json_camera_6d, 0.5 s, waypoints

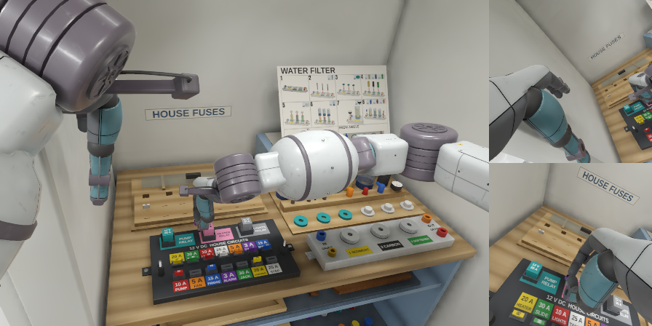R -116 147 835, -24 83 51, -24 -56 79, 0, tips 24 46 134, 27 66 136, 9 55 83. L -207 -14 459, -25 72 65, 32 70 -64, 119, tips 22 14 152, 30 -130 154, 6 -130 154. Base. Camera 650, 7 -85 -52
{"right": {"position": [-0.116, 0.147, 0.835], "rotation": [-0.940, -0.072, -0.334, -0.240, -0.558, 0.795], "gripper": 0.000, "thumb": [0.024, 0.046, 0.134], "index": [0.027, 0.066, 0.136], "middle": [0.009, 0.055, 0.083]}, "left": {"position": [-0.207, -0.014, 0.459], "rotation": [0.912, -0.046, 0.407, 0.321, 0.697, -0.641], "gripper": 0.119, "thumb": [0.022, 0.014, 0.152], "index": [0.030, -0.130, 0.154], "middle": [0.006, -0.130, 0.154]}, "base": [0.000, 0.000, 0.000]}

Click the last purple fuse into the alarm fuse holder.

{"right": {"position": [-0.051, 0.204, 0.782], "rotation": [-0.946, -0.079, -0.315, -0.224, -0.544, 0.808], "gripper": 0.000, "thumb": [0.026, 0.060, 0.127], "index": [0.030, 0.053, 0.128], "middle": [0.009, 0.055, 0.081]}, "left": {"position": [-0.207, -0.014, 0.459], "rotation": [0.912, -0.045, 0.408, 0.321, 0.697, -0.641], "gripper": 0.119, "thumb": [0.022, 0.014, 0.152], "index": [0.030, -0.130, 0.154], "middle": [0.006, -0.130, 0.154]}, "base": [0.000, 0.000, 0.000]}
